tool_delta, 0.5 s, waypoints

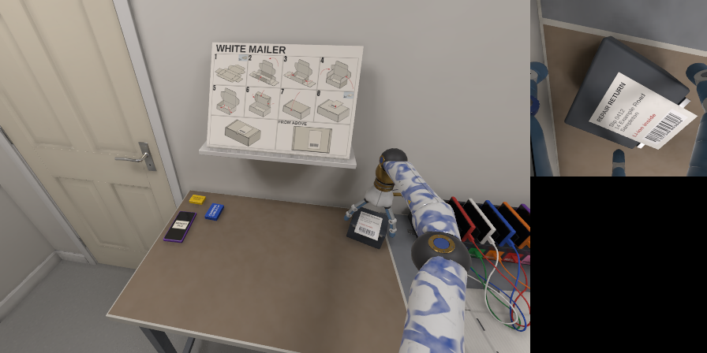R 386 641 608, 0 100 0, -49 0 -87, 142, tips 0 -91 141, 76 44 142, -76 44 142. Base. Camera 719, 0 60 80, 100 0 0

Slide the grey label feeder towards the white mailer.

R500499524500500500500t500498499i504503498m497502499 B500500500
